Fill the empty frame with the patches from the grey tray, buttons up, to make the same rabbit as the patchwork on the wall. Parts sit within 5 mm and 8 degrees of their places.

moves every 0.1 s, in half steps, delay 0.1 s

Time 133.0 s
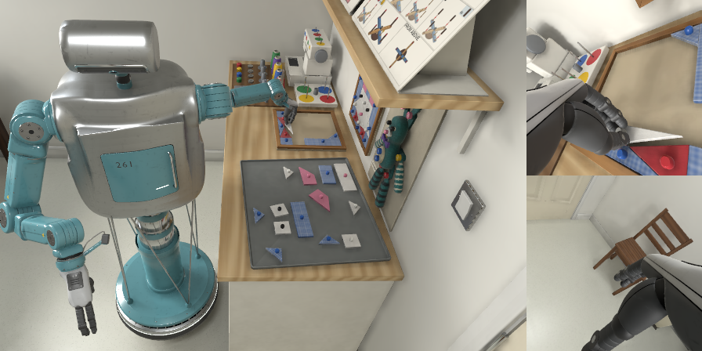C542 R401736371500600500531500405096t515488623i521606624m504606625e336714431 L547734601501600502435502424006t515466625i524446625m506443626e464685552

L502512499499504498500
L500520500
L500524500
L498520501
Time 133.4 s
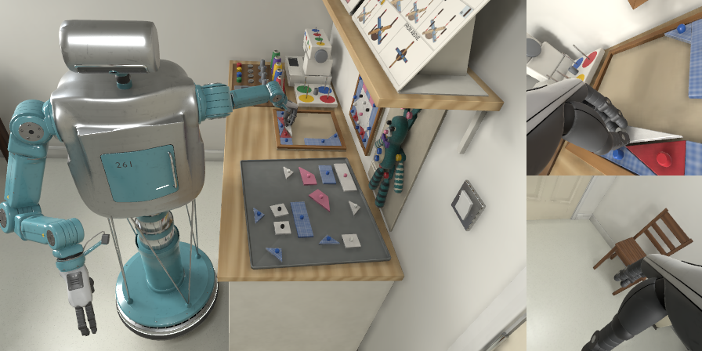C542 R401736371500600500531500405096t515488623i521606624m504606625e336714431 L547737601502600501434502425006t515466625i524446625m506443626e464686552

L496512500
L496506500
L498504501
hold
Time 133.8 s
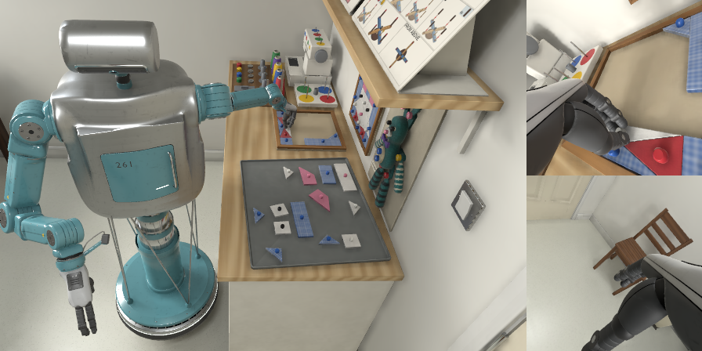C542 R401736371500600500531500405096t515488623i521606624m504606625e336714431 L547739601502600501434502425006t515466625i524446625m506443626e464687551

hold
L500502500t500497499i500501500m500502499
Lt500499500i500501500m500501500
Lt500501500i500499500m500499500
Lt500502500i500498500m500498500
Lt500503500i500497500m500497500
L500498500t500504500i500497500m500497500
